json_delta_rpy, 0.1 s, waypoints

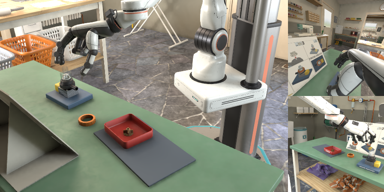R 680 78 952, 51 17 -84, 62 -76 22, 85, tips 22 13 177, 34 120 178, 9 119 178, -14 57 94, -30 56 84. Camera 798 1101 1355, -31 -82 -47, -93 36 -2

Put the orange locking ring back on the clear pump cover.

{"arm": {"position": {"x": -3.0, "y": 31.8, "z": -13.5}, "rotation": {"roll": -5.8, "pitch": 3.8, "yaw": 18.8}, "grip": 0.57, "thumb": {"thumb_x": 0.0, "thumb_y": 4.1, "thumb_z": 0.0}, "index": {"index_x": 0.0, "index_y": -4.4, "index_z": 0.0}, "middle": {"middle_x": 0.0, "middle_y": -3.2, "middle_z": 0.0}, "ring": {"ring_x": -0.1, "ring_y": 0.0, "ring_z": 0.2}, "little": {"little_x": 0.2, "little_y": 0.4, "little_z": -0.5}}}
